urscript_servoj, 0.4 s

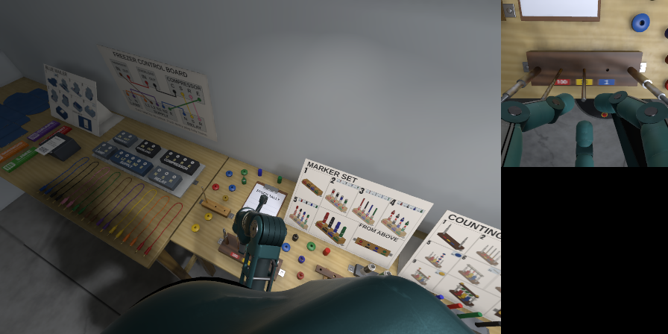R joints 52 -6 133 30 -97 141, 295 -184 966, 1 -1 -100, -100 2 -1, 25, tips 0 -21 153, 18 10 152, -18 11 152. Torso joints 774. Base. Head -35 52. Camera 91 -43 1662, 51 -35 -79, -57 -82 0
servoj([0.9037, -0.0995, 2.3201, 0.5256, -1.6983, 2.4689])
rq_move(211)
set_thumb([0.000, -0.021, 0.153])
set_index([0.018, 0.010, 0.152])
set_middle([-0.018, 0.011, 0.152])
set_torso([0.774])
set_base([0.000, 0.000, 0.0000])
set_head([-0.6097, 0.9072])

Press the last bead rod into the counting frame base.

servoj([0.7284, 0.0750, 2.2333, 0.4419, -1.7297, 2.6419])
set_thumb([0.000, -0.020, 0.152])
set_base([0.000, 0.000, -0.0004])
set_head([-0.6081, 0.9069])
